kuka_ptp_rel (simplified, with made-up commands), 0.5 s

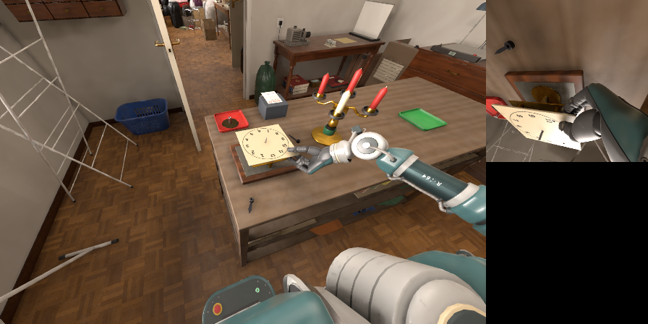R joints 116 109 -124 120 -69 47 -41, 435 -322 940, 74 67 -8, -10 0 -99, 0, tips 14 38 124, 24 51 125, 6 52 125, -10 43 55, -22 42 51. Torso joints 640. Base. Head -20 50. Camera 122 -31 1357, 60 -22 -77, -34 -94 0

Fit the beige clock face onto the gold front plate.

GRIP(17.6)
SET_thumb({thumb_x 0.5, thumb_y -10.4, thumb_z 0.8})
SET_index({index_x -0.1, index_y 11.4, index_z 0.0})
SET_middle({middle_x 0.0, middle_y 13.0, middle_z 0.5})
SET_ring({ring_x 0.1, ring_y -1.2, ring_z 2.3})
SET_little({little_x 0.5, little_y -1.6, little_z 3.6})
